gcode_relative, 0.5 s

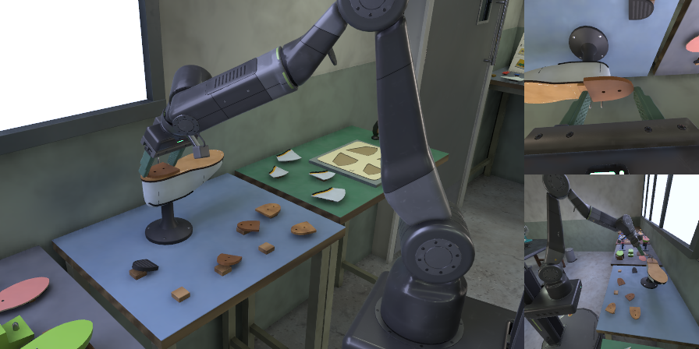R 637 68 226, 53 -9 -84, 19 98 1, 66. Base. Camera -25 774 647, 45 -79 -42, -86 -50 2

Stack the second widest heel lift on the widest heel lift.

G91 G1 X53.6 Y-43.5 Z13.9 A0.0 B0.3 C-2.9 S63.6
